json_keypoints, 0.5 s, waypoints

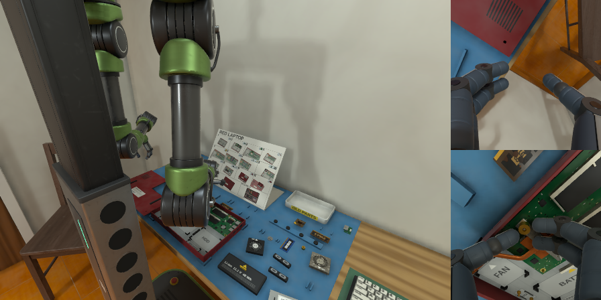R 283 -35 24, 0 0 -100, -64 -77 1, 14, tips 0 -16 129, 12 15 131, -12 14 130. L 265 489 108, 0 0 -100, -50 87 0, 42, tips 0 30 146, 12 -29 146, -12 -29 147. Base. Camera -245 -623 652, 68 61 -41, 67 -74 0
{"right": {"points": [283.4, -34.6, 143.9, 293.6, -22.1, 23.8, 272.0, -47.9, 24.0], "thumb": [0.0, -16.0, 129.4], "index": [11.5, 15.5, 130.9], "middle": [-11.5, 14.1, 130.0]}, "left": {"points": [265.2, 488.6, 228.0, 249.7, 515.4, 108.0, 280.7, 461.7, 108.0], "thumb": [0.0, 30.2, 145.5], "index": [11.5, -29.0, 146.5], "middle": [-11.5, -28.9, 146.6]}, "base": [0.0, 0.0, 0.000]}

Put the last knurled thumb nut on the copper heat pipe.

{"right": {"points": [283.6, -34.6, 160.6, 293.9, -22.0, 40.5, 272.2, -48.0, 40.7], "thumb": [0.0, -15.9, 129.4], "index": [11.5, 15.5, 130.8], "middle": [-11.5, 14.8, 130.7]}, "left": {"points": [265.2, 488.5, 228.0, 249.7, 515.4, 108.0, 280.7, 461.6, 108.0], "thumb": [0.0, 30.5, 145.4], "index": [11.5, -29.6, 146.6], "middle": [-11.5, -29.5, 146.7]}, "base": [0.0, -0.1, 0.000]}
